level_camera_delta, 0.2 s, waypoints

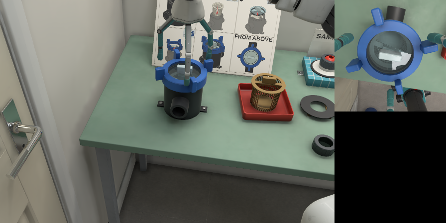R 58 557 818, 0 100 0, 88 0 -48, 146, tips 0 -79 199, 69 40 200, -69 40 200. Camera 1518, 1 67 74, 100 -1 0

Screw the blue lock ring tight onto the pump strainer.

R500523500500500500500t500499501i500500500m500500500
